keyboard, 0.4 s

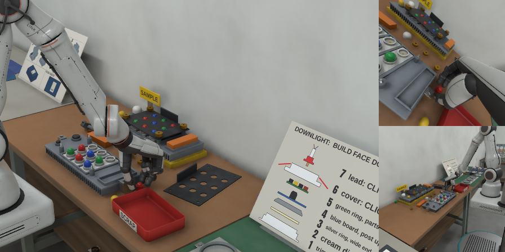R -143 879 1519, 0 100 0, 67 0 74, 29, tips 22 41 176, 34 91 178, 9 91 178, -14 57 93, -30 56 85. Base. Camera 909, 1 41 91, 100 -1 0

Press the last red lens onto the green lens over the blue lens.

> a1 f2 x15 thumb 0 4 0 index 0 -6 0 middle 0 -6 0
